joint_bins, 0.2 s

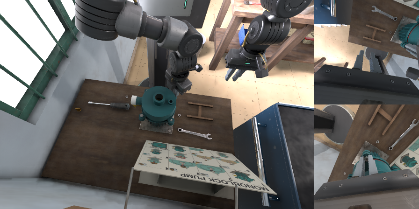R joints 104 -10 -111 101 -64 10 -106, 412 51 168, 0 0 -100, 80 59 0, 12. L joints 123 40 -113 132 -72 17 -6, 408 259 282, -1 0 -100, -11 -99 0, 19. Torso joints 782. Base. Camera 770 -37 758, -45 1 -89, -1 100 1

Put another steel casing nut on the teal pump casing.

126 127 127 127 129 126 127 0 128 128 128 128 128 128 128 43 128 128 128 128
